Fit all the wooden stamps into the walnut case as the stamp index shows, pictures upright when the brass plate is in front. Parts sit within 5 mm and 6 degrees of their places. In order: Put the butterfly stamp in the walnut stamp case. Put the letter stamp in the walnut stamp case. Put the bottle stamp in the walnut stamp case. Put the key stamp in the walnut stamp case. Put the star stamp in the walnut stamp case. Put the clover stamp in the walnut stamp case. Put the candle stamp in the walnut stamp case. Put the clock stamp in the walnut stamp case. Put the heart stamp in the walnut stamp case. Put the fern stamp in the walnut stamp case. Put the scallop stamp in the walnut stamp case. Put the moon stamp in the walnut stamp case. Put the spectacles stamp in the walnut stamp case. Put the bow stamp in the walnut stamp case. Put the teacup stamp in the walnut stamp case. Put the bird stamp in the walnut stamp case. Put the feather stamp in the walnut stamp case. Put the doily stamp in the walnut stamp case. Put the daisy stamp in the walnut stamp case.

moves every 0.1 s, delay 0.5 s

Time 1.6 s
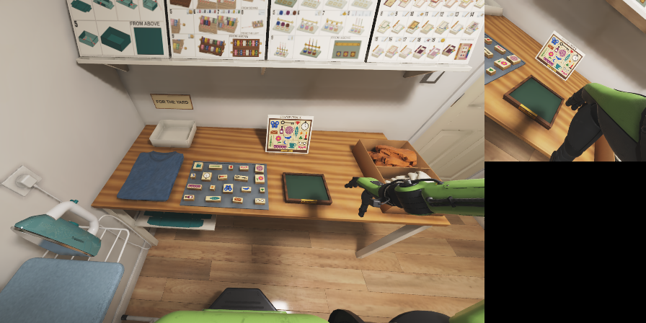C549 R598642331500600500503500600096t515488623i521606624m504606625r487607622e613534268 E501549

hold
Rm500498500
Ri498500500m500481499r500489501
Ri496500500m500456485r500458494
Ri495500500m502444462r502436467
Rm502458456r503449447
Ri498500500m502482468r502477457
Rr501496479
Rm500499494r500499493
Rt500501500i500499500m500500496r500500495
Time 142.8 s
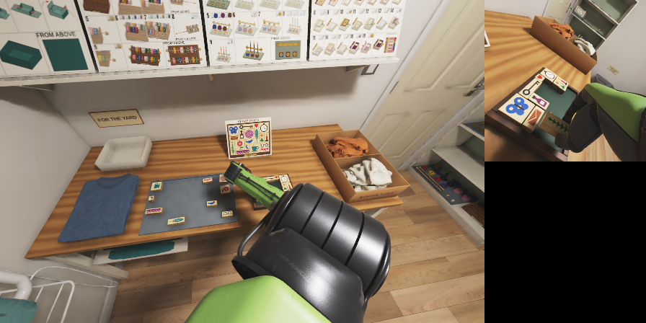C549 R513682363503600501599497514012t515528625i515564626m507544572r490540564e536623307 E448549

R501513499500500501500
R500511501500500501500
R501510502500500501500
R500509501
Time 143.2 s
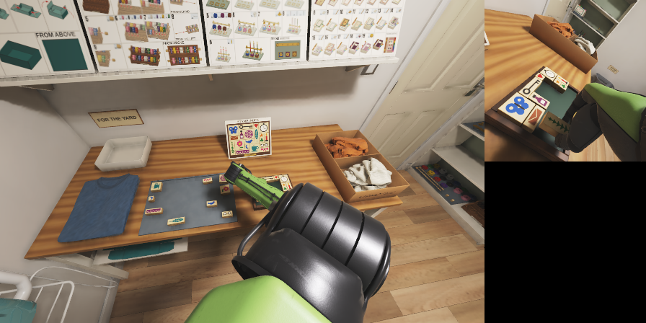C549 R513685363502600502599498513012t515528625i515564626m507544572r490540564e536624306 E448549

R500508500499500501500
R499506499
R499505499500500501500
R499503500
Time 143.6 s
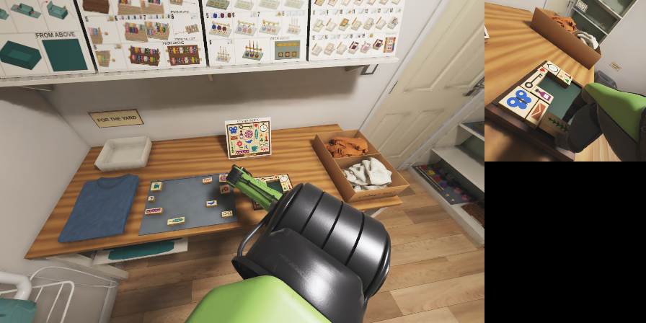C549 R514690363500600501599500513012t515528625i515564626m507544572r490540564e535624305 E448549

hold
hold
Rt501502500i500498500m500500499
Rt500501500i500499500m500500499
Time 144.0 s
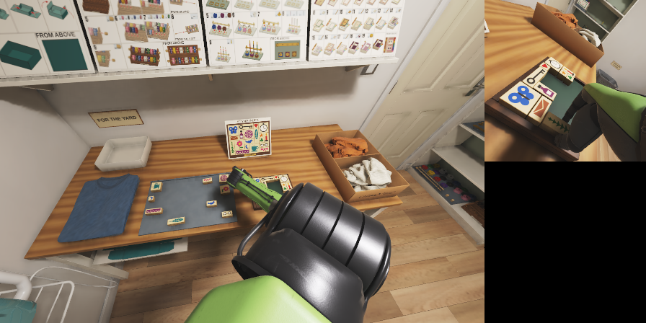C549 R513693363499600501599501513012t515528625i515564626m507544572r490540564e534625305 E448549

Rt500499500i500501500m500500501
Rt500498500i500502500m500500501
Rt500496500i500504500
hold
Rt500499500r500500501
Rm500500501
R500498500r500500502
R500490500500500499500
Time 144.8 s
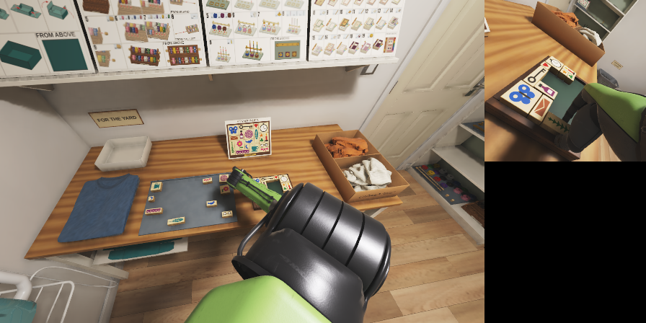C549 R513693363499600501599501513015t515525625i515566626m507544572r490540564e534625305 E448549

R501482501501498498500m500500501
R504481509501491499500
R509485518501483499500
R513491526501475499500
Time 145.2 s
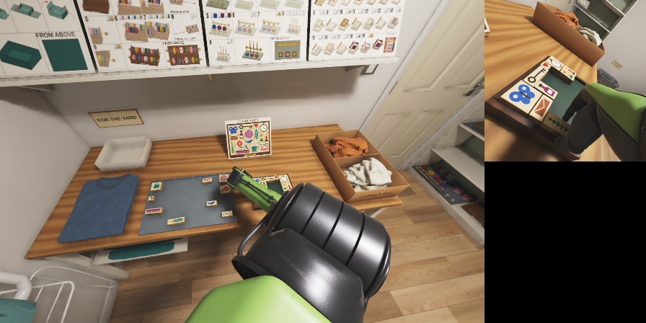C549 R513692363499600501599501513017t515524625i515569626m507544573r490540565e534625305 E448549

R515497530500471499500
R514500529500471498500
R512500525501474498500
R509500519501479497500
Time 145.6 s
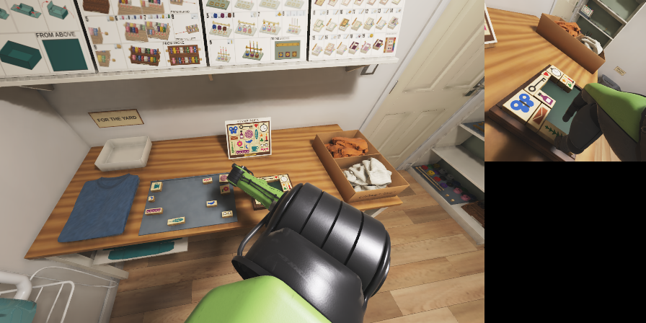C549 R515685367501600502597499526017t515524625i515569626m507544574r490540566e540622307 E448549

R507499515500484498500
R504499508501491498500
hold
R500500500
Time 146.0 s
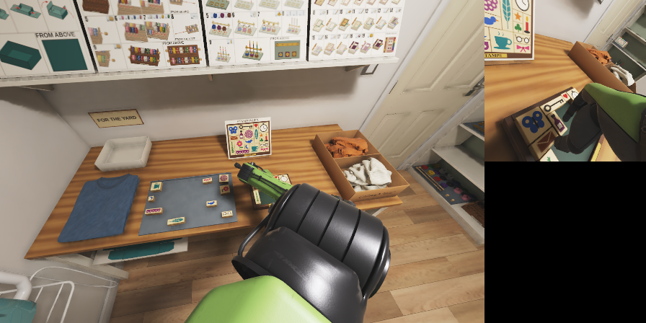C549 R521685379503600503578496563017t515524625i515569626m507544574r490540566e549617309 E448549

R500500500500500500500
hold
B500500501
B500500506
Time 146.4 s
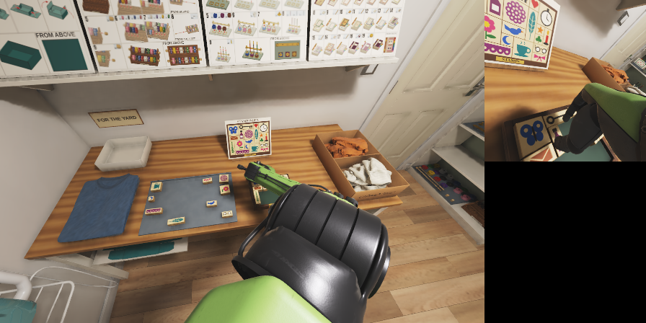C549 R523685383505600503567494574017t515524625i515569626m507544574r490540566e551615310 E448549

B501500515
B503500526
B504500537
R498500501 B504500547
B505500556
R499499500 B506500563
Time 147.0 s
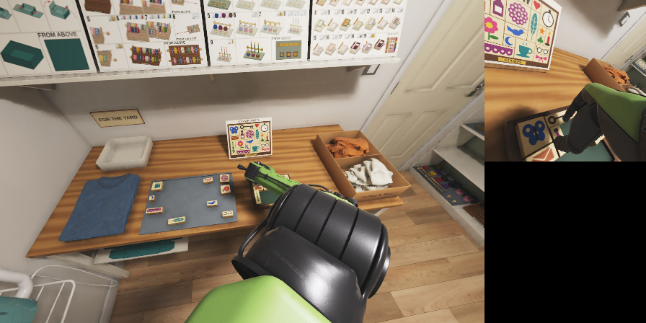C549 R523685383505600504567494574017t515524625i515569626m507544574r490540566e551615310 E448549

B506500569
B506500573
B507501577
R499499499 B508501580
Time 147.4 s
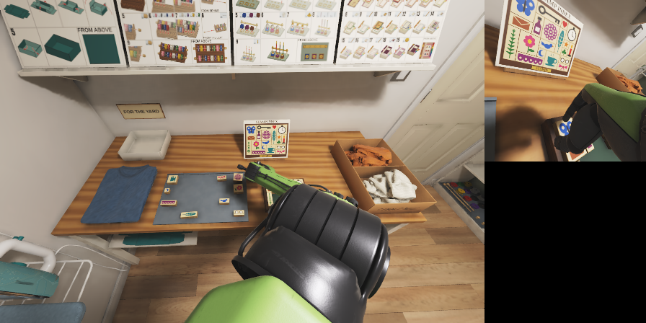C549 R523685384504600503567494574017t515524625i515569626m507544574r490540566e553615308 E448549

B508501580
B507501578
B506501575
B506501571
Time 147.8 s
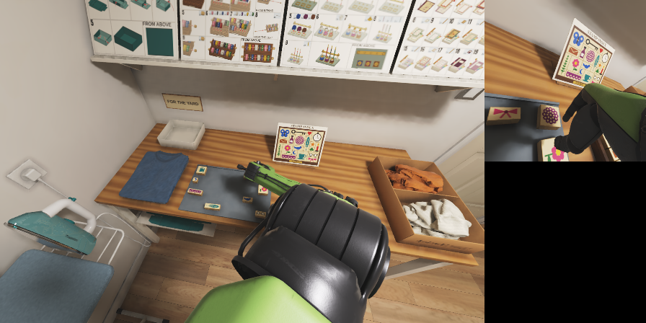C549 R523685384505600503567494574017t515524625i515569626m507544574r490540566e551615310 E448549

B506500566
R500500500 B506500558
B505500550
R501500500 B504500542
